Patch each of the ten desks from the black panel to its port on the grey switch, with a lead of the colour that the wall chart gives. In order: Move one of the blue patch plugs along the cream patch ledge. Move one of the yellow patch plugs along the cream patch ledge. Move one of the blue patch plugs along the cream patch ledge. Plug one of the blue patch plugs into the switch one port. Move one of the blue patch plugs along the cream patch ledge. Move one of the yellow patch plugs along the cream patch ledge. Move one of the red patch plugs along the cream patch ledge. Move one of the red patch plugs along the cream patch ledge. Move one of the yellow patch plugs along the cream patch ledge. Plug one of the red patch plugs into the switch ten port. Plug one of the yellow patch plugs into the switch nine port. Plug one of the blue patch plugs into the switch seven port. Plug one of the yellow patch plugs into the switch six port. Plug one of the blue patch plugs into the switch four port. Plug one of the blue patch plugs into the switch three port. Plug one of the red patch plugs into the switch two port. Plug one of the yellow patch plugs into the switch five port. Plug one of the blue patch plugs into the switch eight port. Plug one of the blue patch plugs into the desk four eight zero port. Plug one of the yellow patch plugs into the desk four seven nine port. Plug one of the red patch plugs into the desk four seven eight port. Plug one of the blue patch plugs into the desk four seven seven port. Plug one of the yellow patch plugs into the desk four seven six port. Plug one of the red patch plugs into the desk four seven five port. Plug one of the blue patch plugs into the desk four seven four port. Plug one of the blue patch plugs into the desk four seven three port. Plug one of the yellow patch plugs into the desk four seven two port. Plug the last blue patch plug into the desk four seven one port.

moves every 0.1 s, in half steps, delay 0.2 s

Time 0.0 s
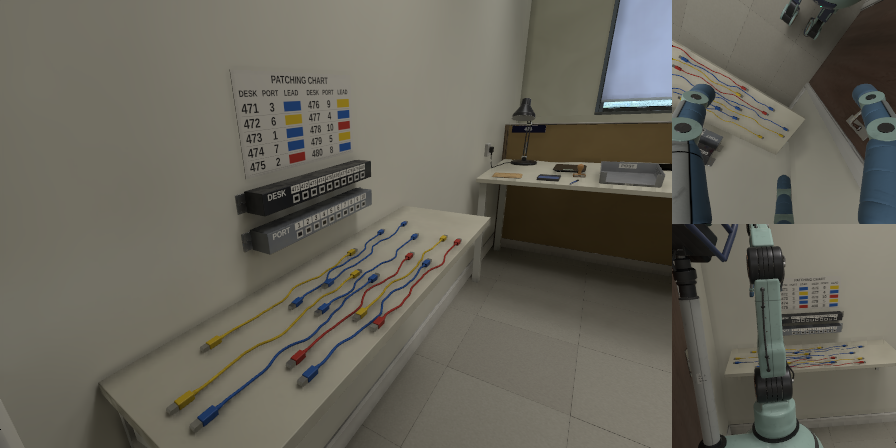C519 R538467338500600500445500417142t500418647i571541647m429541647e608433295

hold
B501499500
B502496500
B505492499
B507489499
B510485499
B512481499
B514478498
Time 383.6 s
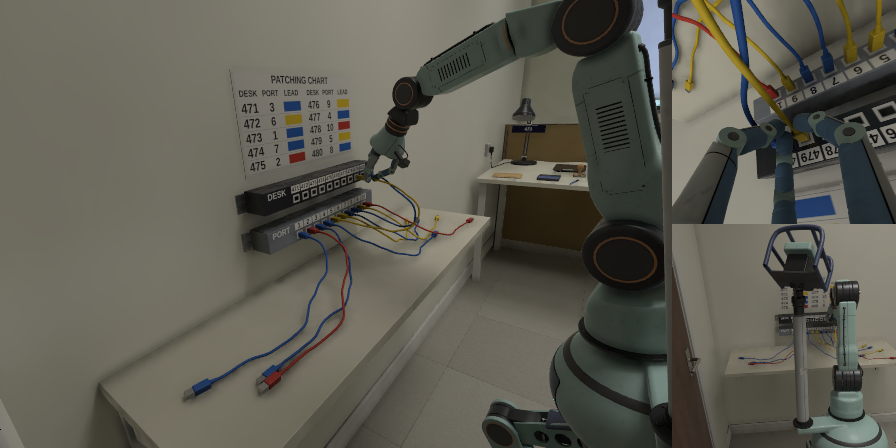C519 R523547488463585536409458505009t500492646i518510646m493505647e603473404

R494514492499506507500
R496512491502508505500
R498508495502506504500
hold
hold
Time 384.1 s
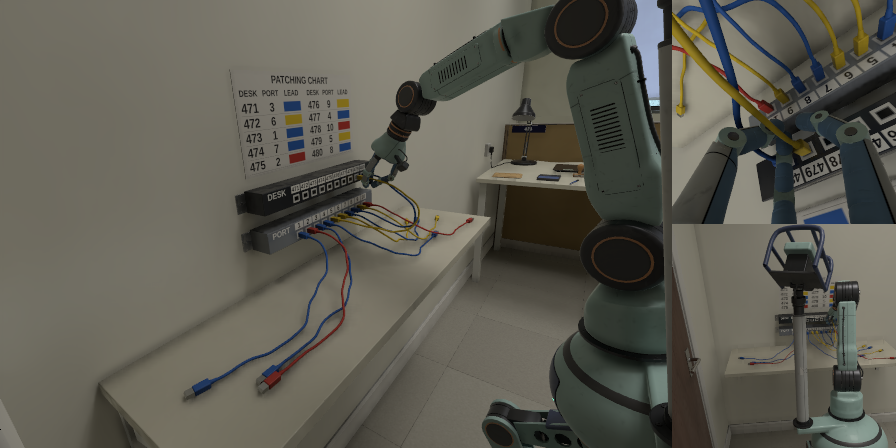C519 R522551487458585533413452513010t500492646i520511647m493505647e603473404

hold
Ri489494498
Ri487492496
Ri486492495
Ri486492494
Ri490494495
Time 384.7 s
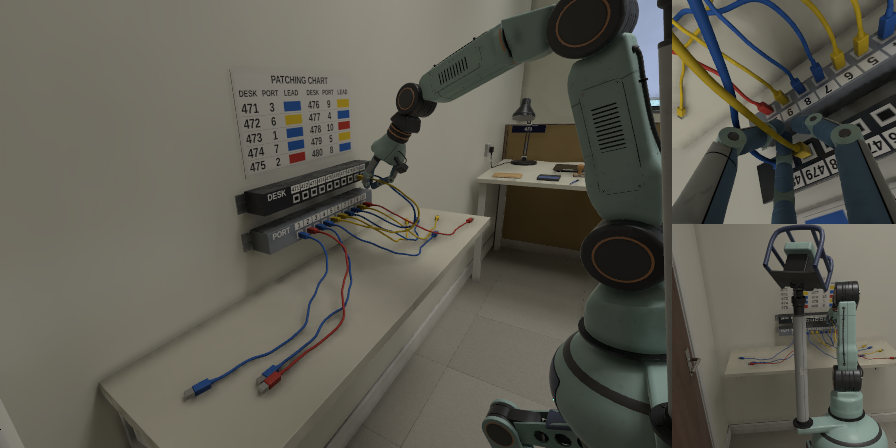C519 R522551487458585533413452513004t500492647i512507645m493505647e603473404

Ri492496496
hold
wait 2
R496496500502502499500
R494490501
R496488500
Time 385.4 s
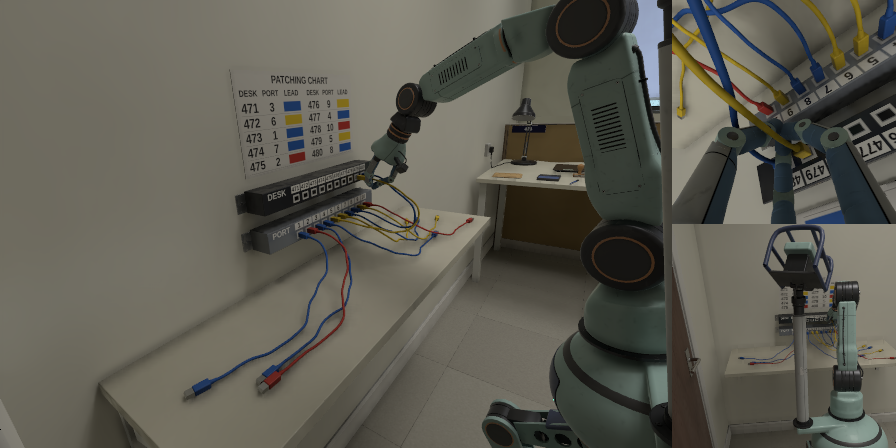C519 R522551487458585533413452513000t500491647i504502643m491504647e603473404

R496492500i494497496m503502500
R494494501m505503499
Rm506505499
Rm507507499
Rm507510499
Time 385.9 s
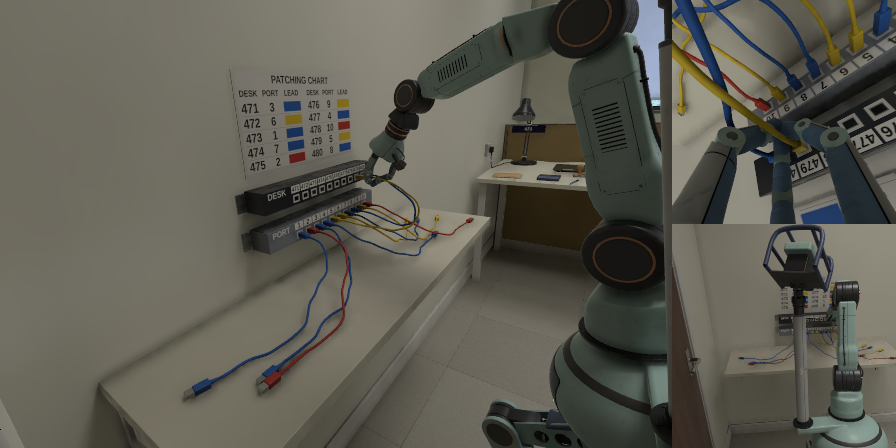C519 R521549487459585534413452514000t500490647i504501642m492502647e603473403

Rm508511499
Rm508513499
Rm507513499
Rm506514499
Rm505514499
R493498499m504514499
R490498498m504514500
Rm504514501
Rm504515502
R490500502
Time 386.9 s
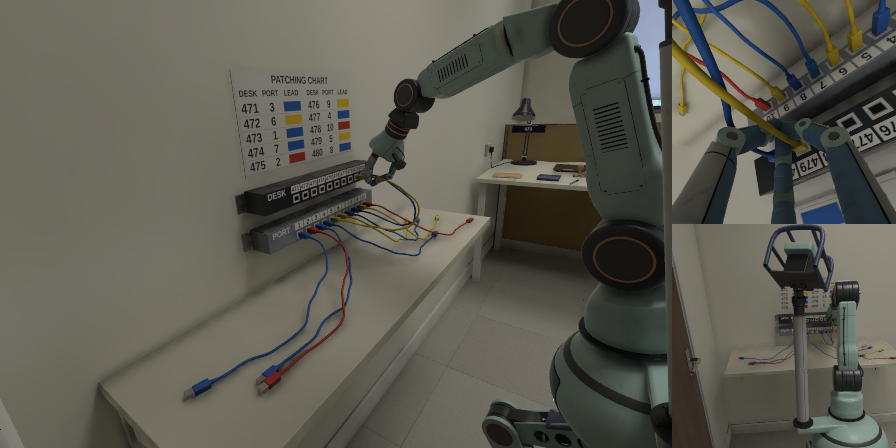C519 R521549486459585534413452514000t500490647i505502643m493503646e603473403

R486500504m504515503
R486500504
R486502504m502517503
R487502506m499518502
Rm497519502
R490504507m497520501
R491504509m496520502
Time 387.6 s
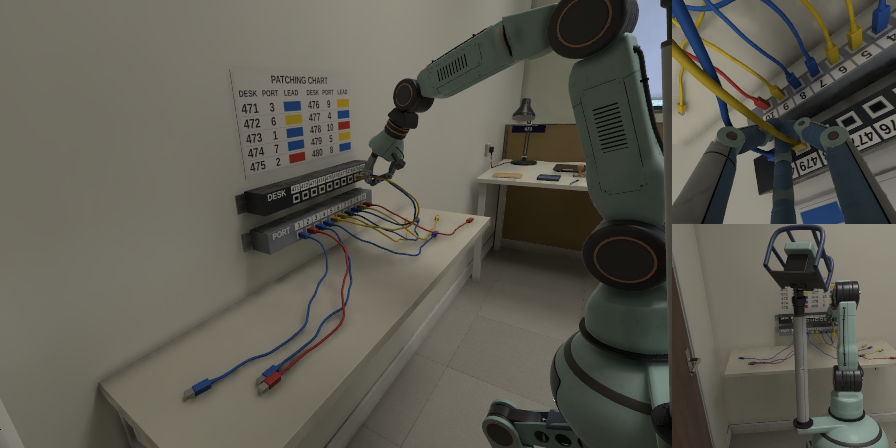C519 R521549487459585534413452514000t500489647i505501642m495502646e603473404

R489504509m494521503
R487502510m491522505
Rm491522506
R487502510m493521506
R485502511m494520506
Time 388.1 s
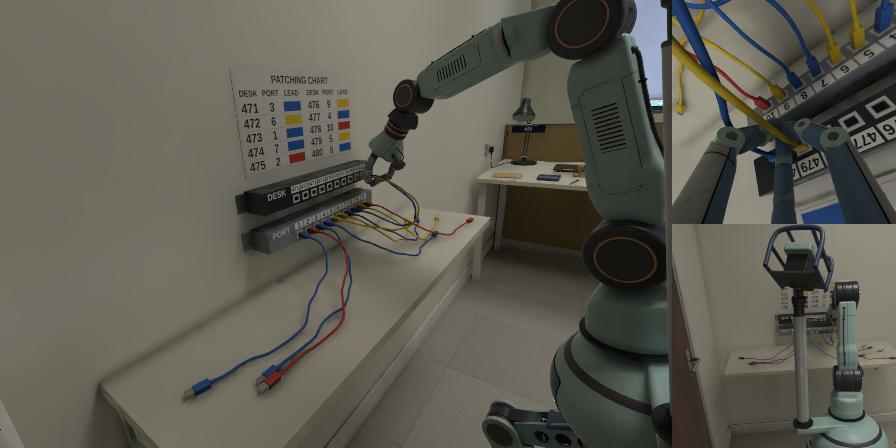C519 R521549488459585534413452514000t500490647i504501642m496502643e602474404

Rm495520506
hold
Ri492498495
Ri487497491m493521506
Ri482496488m492522506
Ri481498487m491523507
R486504508i481499487m490523507
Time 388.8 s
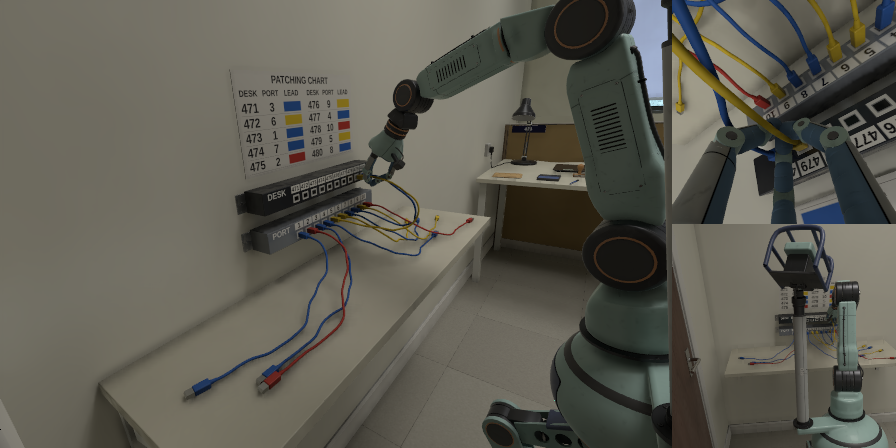C519 R521549488459585534413452514000t500489648i504500642m497501643e602474405

R485504511i480499487m490523507
Ri480500487
R485504511
R483504510
hold
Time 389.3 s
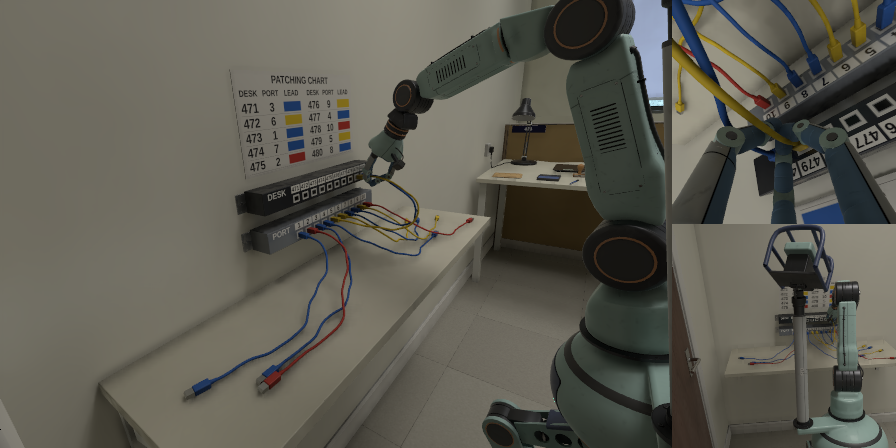C519 R521549488459585534413452514000t500489648i502501641m496502644e602474405

Ri497497497m497502504
Rm499502503
Ri495497496
Rm499509504
Ri494500496m499515505
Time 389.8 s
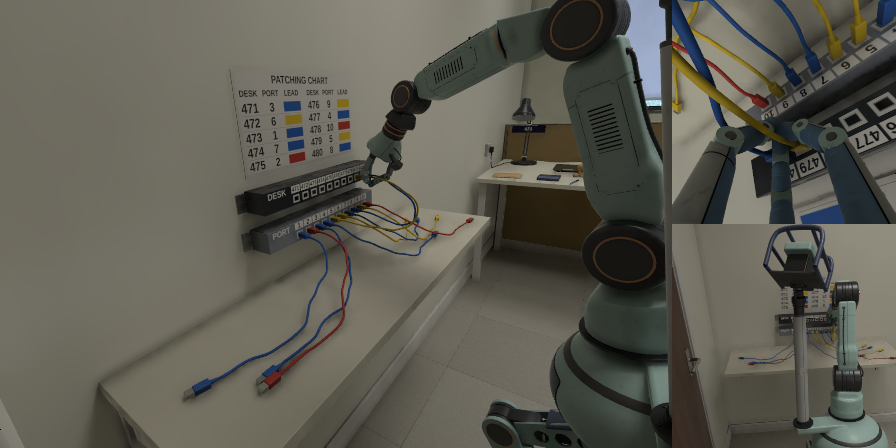C519 R519550489459585534413452514000t500487648i503499641m494498645e601474405

Ri508508505m497512505
Ri509508502m496512505
Ri509508502m495512504
Ri510507501m493513504
R493500503i512507502m491514504
Ri512507502m489515505
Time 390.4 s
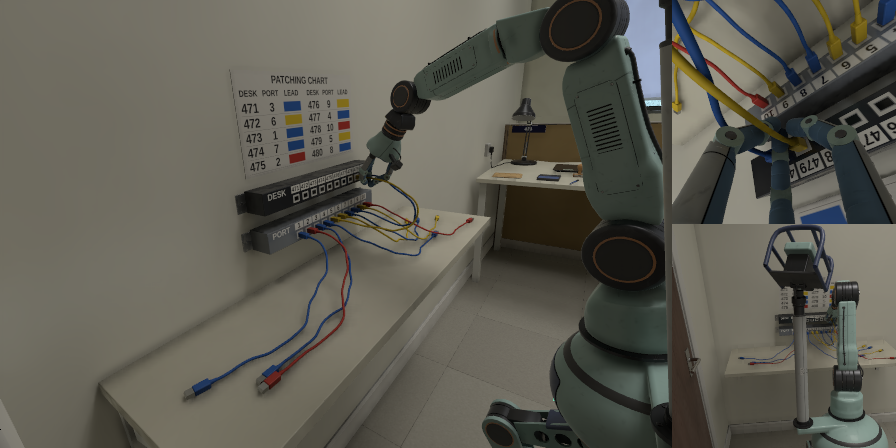C519 R519550489459585534413452514005t500488648i511506644m494498646e601474406

Rm488515506
Rm487516507
hold
Rm489515507
Rm490514507
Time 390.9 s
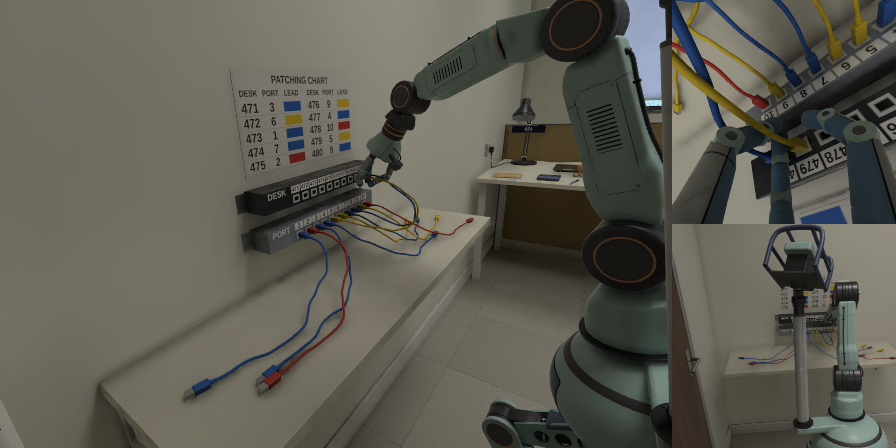C519 R519550489459585534413452514017t500488648i526515646m493499645e601474406

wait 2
R503500501
R514498498
R521478497500502500500
R522454499m497503500
R521434497499510498500m503494496
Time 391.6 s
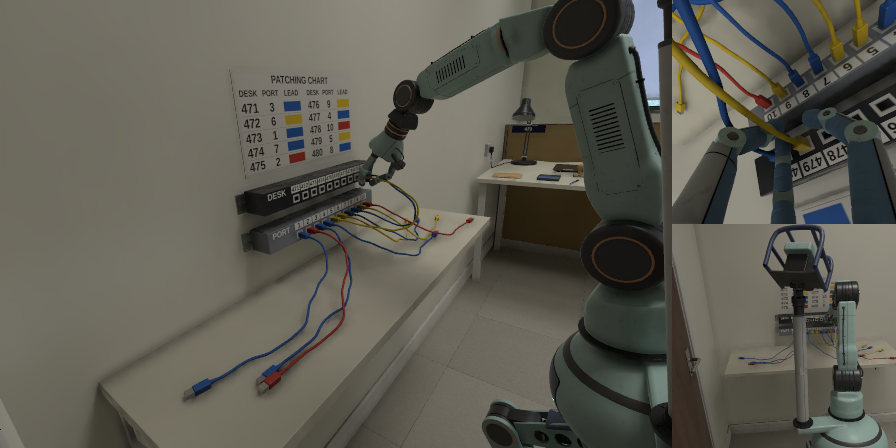C519 R522548489459585534413452514022t500492646i526515646m485510652e603473403

R522430501499520498500
R543452513499528498500
R565482528499534498500
R579500534498536496500
R578508533498536496500
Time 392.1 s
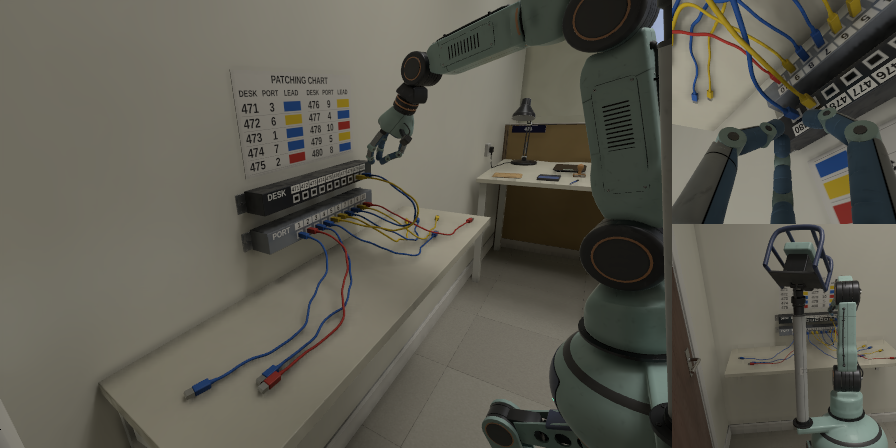C519 R533534492467585541418453532018t500492646i526515646m488505648e607471398

R577514533498538496500m500499500
R574524532497538497500
R574536532497538499500
R570540530499536498500
R569544530498536496500
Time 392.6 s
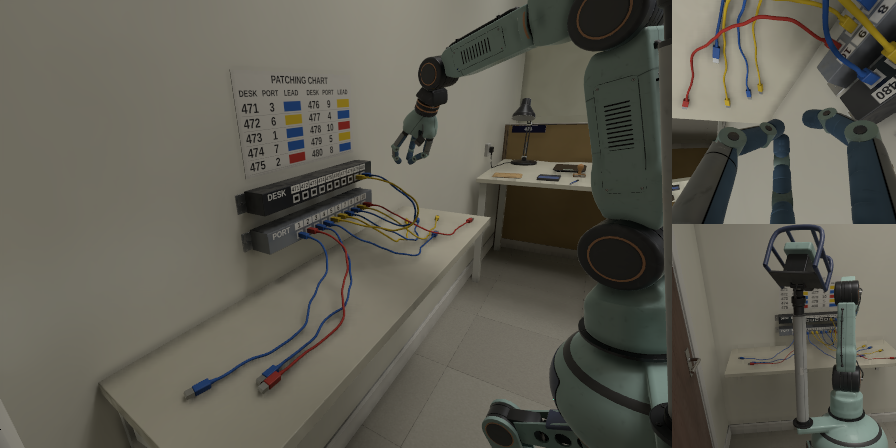C519 R552539500483587546431456557018t500492646i526515646m487504648e608471397

R566546529497538497500
R567548531497538499500
R569546530499536498500
R567546531499536498500
R567546531497538499500
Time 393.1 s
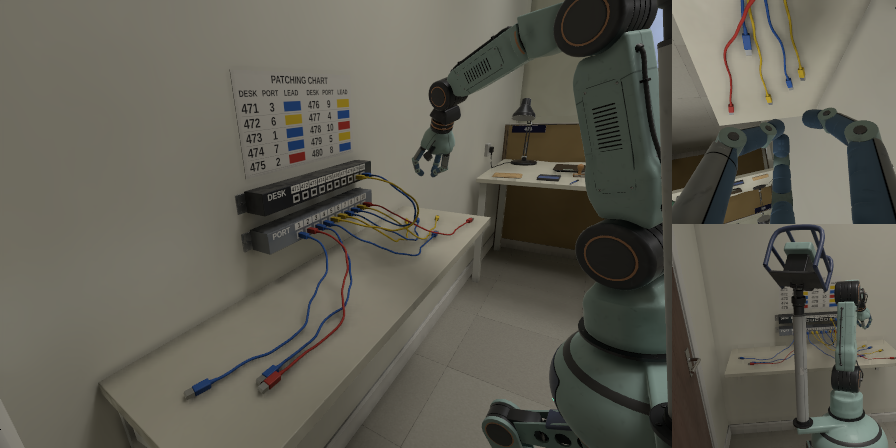C519 R572551509500588547454458578018t500492646i526515646m488504648e606472402

R567546531497538499500
R567546531497538499500
R564544530497536499500
R567546531497536499500
R567546531498536501500
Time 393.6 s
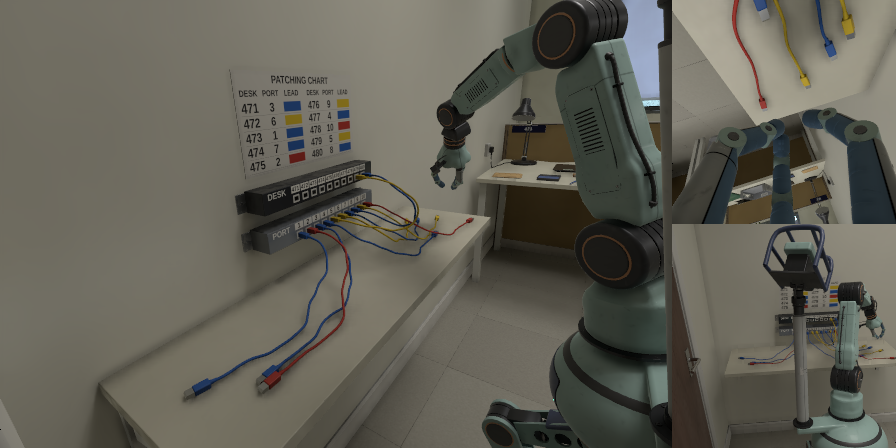C519 R590564517516589542484461591018t500492646i526515646m488504648e604475412

R565546532498534501500
R560548530498532501500
R548550524498526501500
R528546514500516500500
R508536503
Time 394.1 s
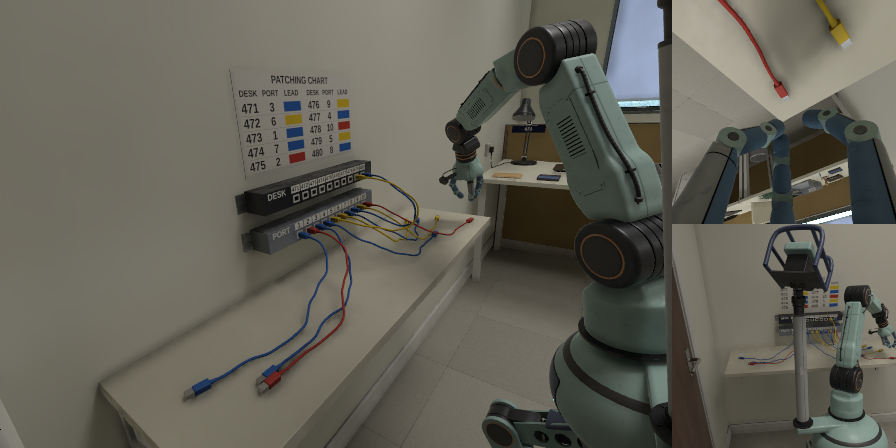C519 R608577525527591532514463592018t500492646i526515646m488504648e603481427

R499522498
R500508500
hold
hold
Rm503503500
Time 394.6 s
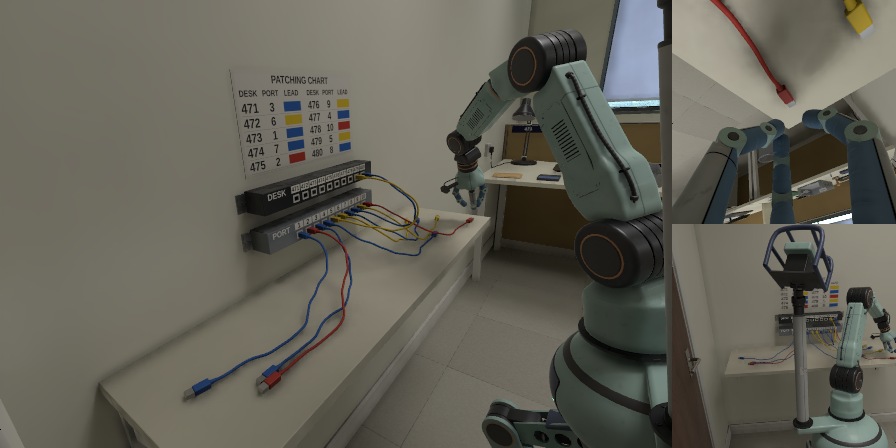C519 R610584526529591531518463591018t500492646i526515646m488504648e603484432

Rm505501499
hold
Rm503498499
hold
hold
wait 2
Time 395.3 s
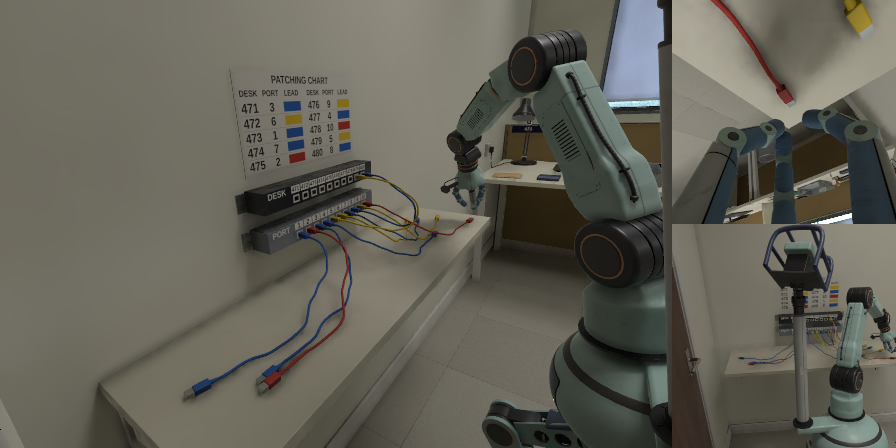C519 R610584526529591531518463591015t500492646i526515646m492504647e603484432

hold
R500510500
R500522500
R501536502498500501500
R499544503496500502500
R501542502
R500534500
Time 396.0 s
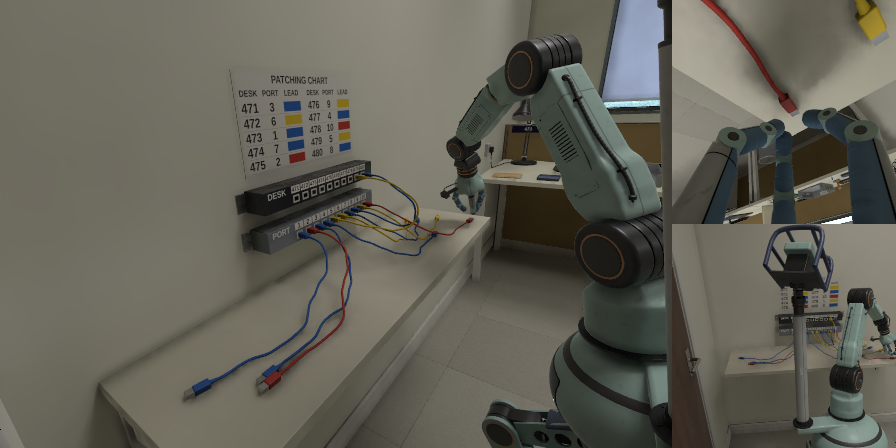C519 R610590527529591530518464591015t500492646i526515646m492504647e602485434

R500522500
R500514500
R500506500
hold
hold
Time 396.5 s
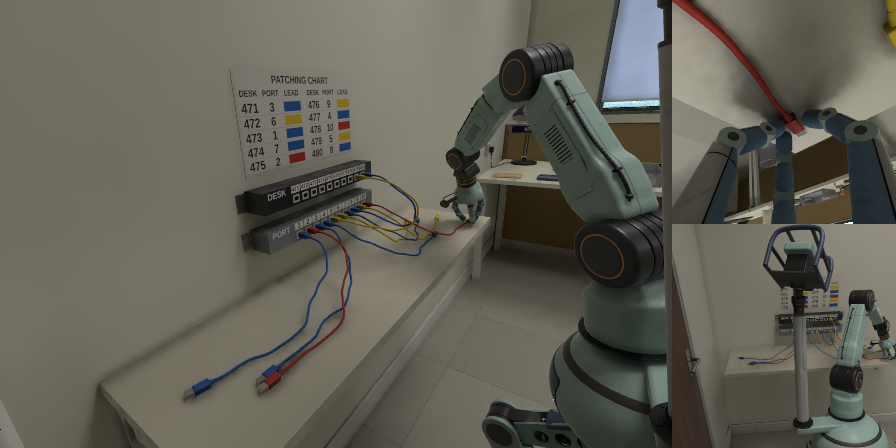C519 R610597527528591529518465592015t500492646i526515646m492504647e602488438

Ri492495502
Ri484491494
Ri483490493
Ri483490491
Rt500501500i484490491m502501499
Rt500503500i485489491m504502499
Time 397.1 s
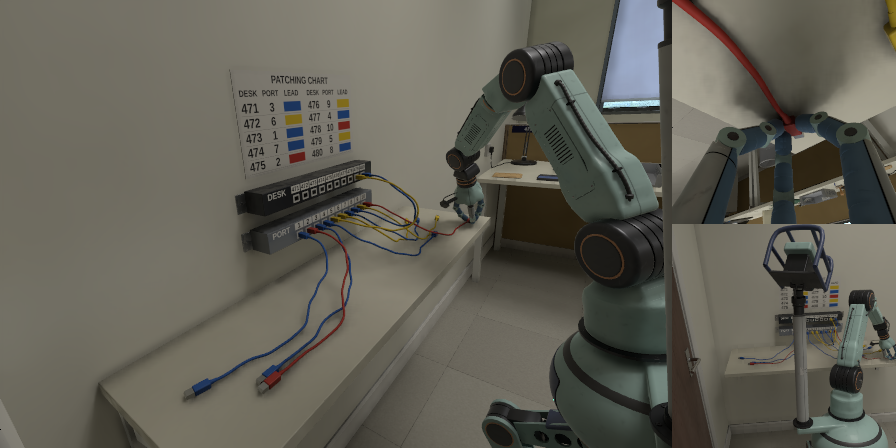C519 R610597527528591529518465592009t500491647i517511645m492504647e602488438

Rt500504499m506503498
Rt500505499m508503498
Rt500506497m509503497
hold
hold
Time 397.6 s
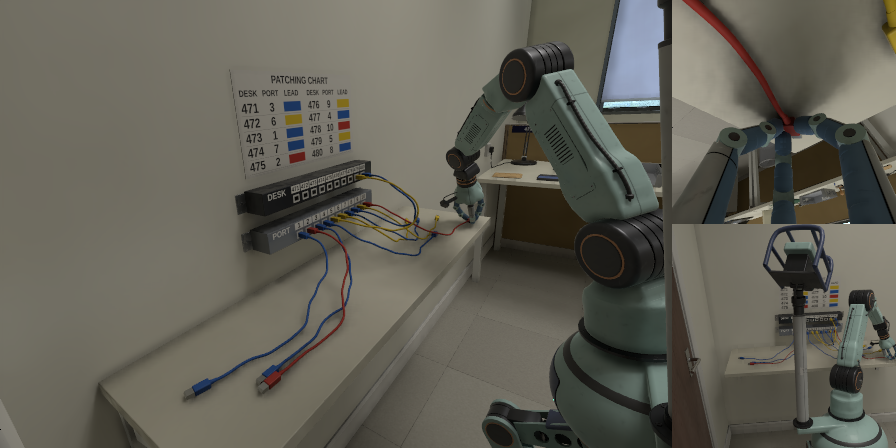C519 R610596527528591529518465592009t500491648i516511645m492504647e602488438

hold
R500498500
R500490500
R500476500
R499462498
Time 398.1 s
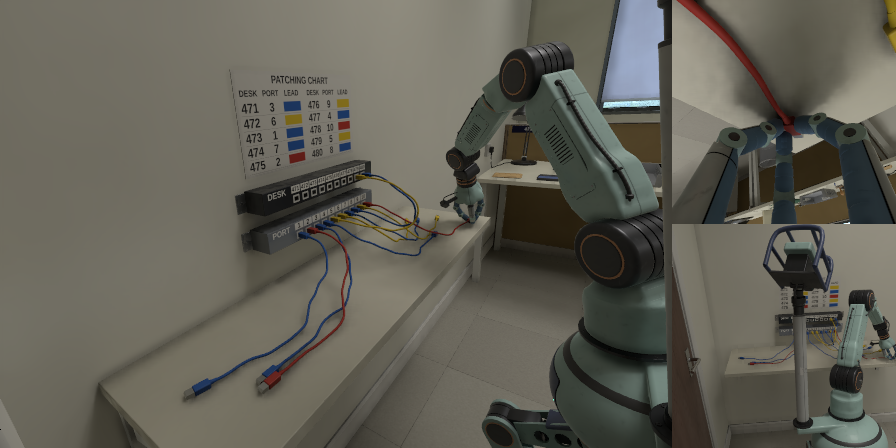C519 R610596527528591529518465592009t500491647i516510645m493504647e602488438

R491452489499494498500
R479446479498488496500
R465448461496478495500
R453452449496468495500
R448454443498464495500
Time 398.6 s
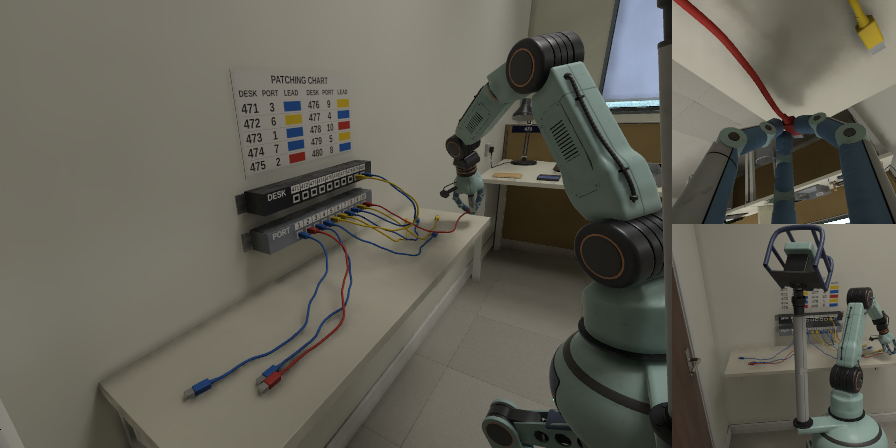C519 R608586524528591530514465593009t500491647i516510645m493504647e602484432

R445454442498464495500
R445456442495464494500
R447458441497464493500
R445456442498464495500
R446456443498466495500
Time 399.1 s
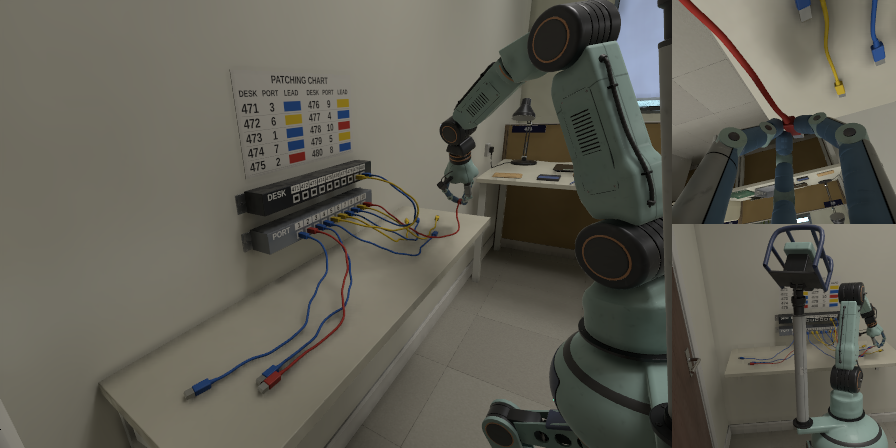C519 R593572508522590537477468592009t500491647i517510645m493505647e604474409

R446456443497466493500
R443454442499464494500
R446456443499464494500
R446456443499464494500
R444458444499464494500
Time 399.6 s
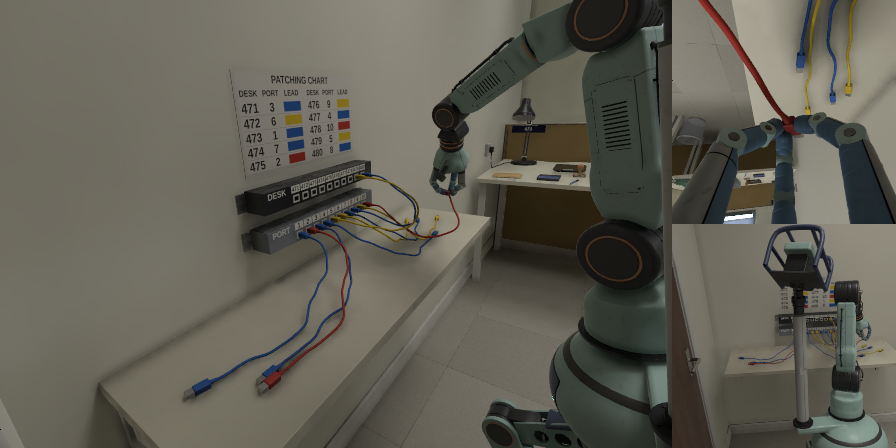C519 R579560493515589542449470581009t500491647i517510645m493505647e609471396

R443456442499464494500
R442456445502464495500
R442458449502464495500
R438462460502464495500
R432464471502464495500
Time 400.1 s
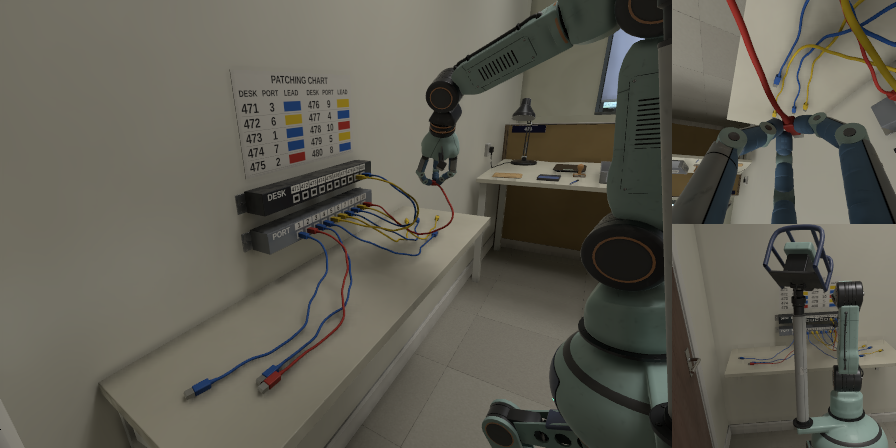C519 R563548477505588547423473558009t500491647i517510645m493505647e618469387

R429468488502466495500
R426472501502464495500
R421478514503464497500
R418480526505464498500
R420484532505466498500
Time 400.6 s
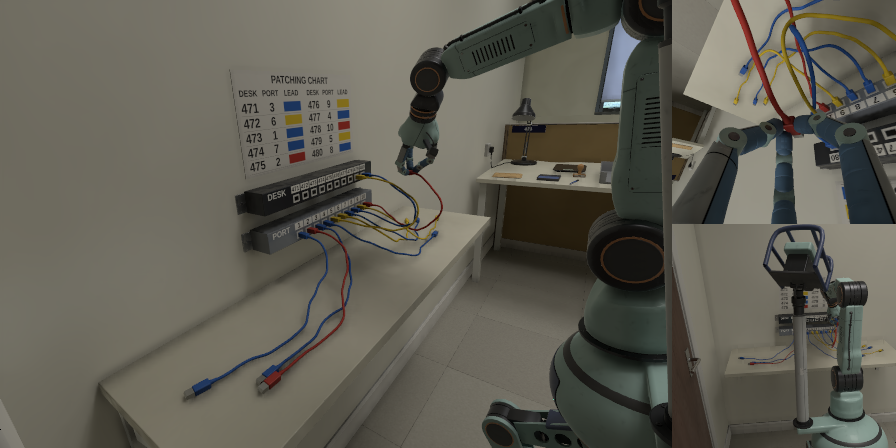C519 R545538471494587550407477528009t500491647i517510645m493505647e618469390

R423490533505468498500
R434504530504474498500
R450518525504482500500
R466534518503490501500
R479542512
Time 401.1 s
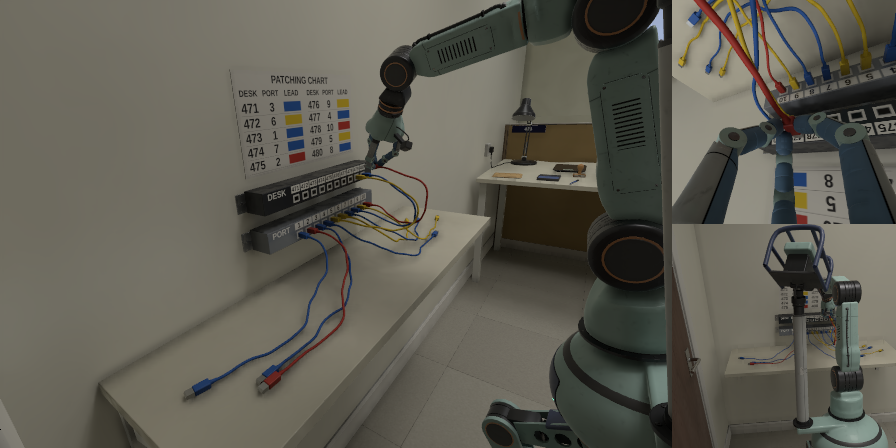C519 R523535479482585549402480498009t500491647i517510645m493505647e606472399

R487538510501498502500
R492530506
R496516502
R500504500
hold
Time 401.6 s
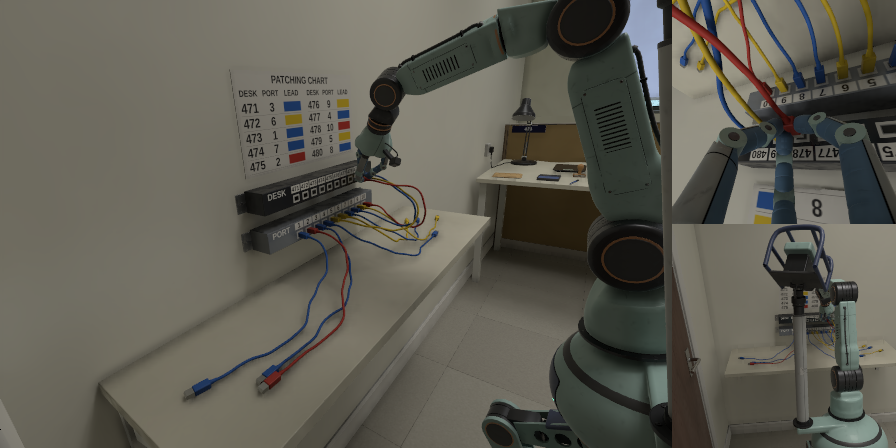C519 R517545482479584549402480493009t500491647i517510645m493505647e600474403

hold
R495498504500502500500
R493498508501504502500
R491500509499504503500
R491500509499502503500
R493500508
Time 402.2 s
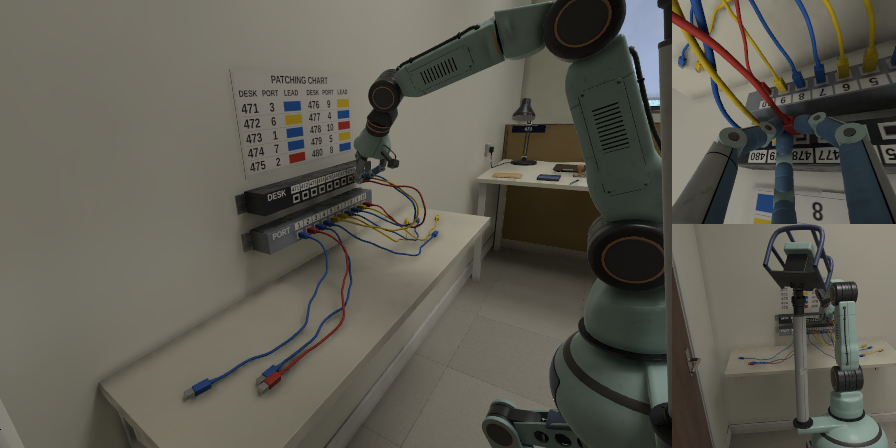C519 R516545483479584550402479494009t500491647i517510645m493505647e599474404

R494500505
R493500503
R493500503
R493500503
R491500504
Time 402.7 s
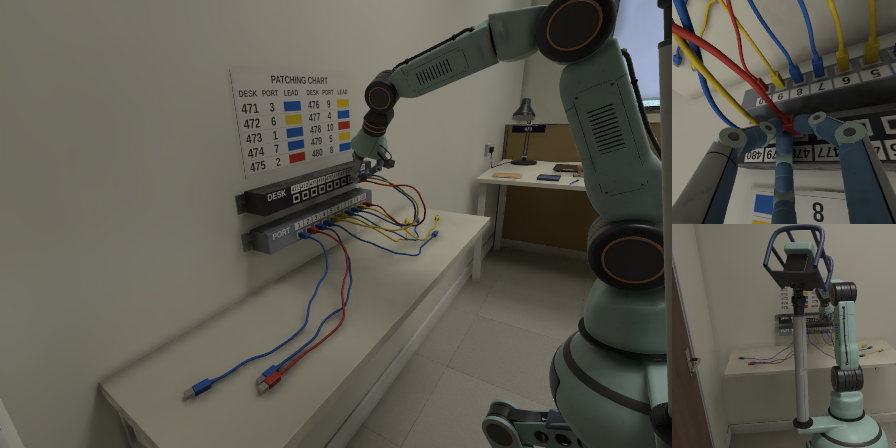C519 R514545485479584550403478495008t500491647i517510645m493504647e598475405

R491500504
R491502504t500503498m500501500
R493502503t500505497
Rt500508496m499503501
R498500501t500512494m500505501
